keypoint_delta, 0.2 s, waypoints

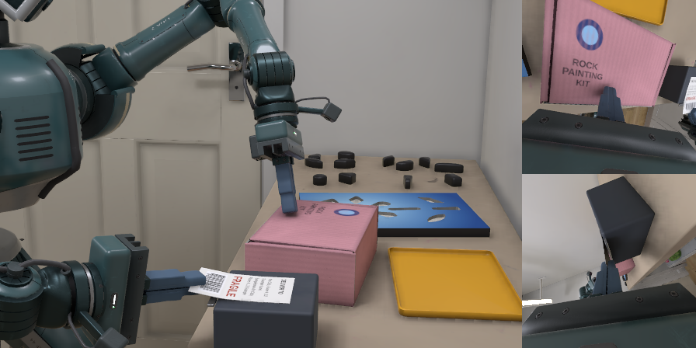R -78 326 810, 82 13 55, -17 99 2, 0. L 43 317 1099, 13 92 -36, -27 -32 -91, 0. Base. Camera 411, 0 24 97, 100 0 0

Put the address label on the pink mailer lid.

R501499500499504500501495500 L501502499500500500500500500 B500500500
